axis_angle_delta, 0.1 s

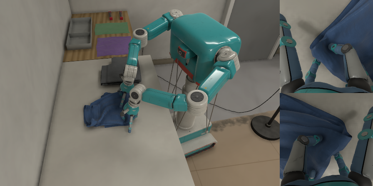R 542 25 20, 15 -12 -98, -79 59 -19, 34, tips 0 -21 124, 94 0 110, 0 26 124, -94 0 111. L 592 197 18, 28 -9 -96, 93 -23 29, 20, tips 0 15 124, 92 0 112, 0 -18 124, -97 0 108. Base. Camera 823 923 946, -28 -67 -69, -92 39 0

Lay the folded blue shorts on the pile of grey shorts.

right position: 0.3 -0.3 0.0; rotation: -0.52 -0.85 0.00 2.0; gripper: 2.2; thumb: 0.0 0.7 -0.1; index: 0.2 0.0 -0.2; middle: 0.0 -0.6 -0.1; ring: -0.3 0.0 -0.3
left position: 0.4 0.0 -0.2; rotation: -0.28 -0.96 -0.01 4.8; gripper: 0.0; thumb: 0.0 -0.6 -0.1; index: 0.4 0.0 -0.4; middle: 0.0 0.7 -0.1; ring: 0.0 0.0 0.1
base: 0.0 0.0 0.0
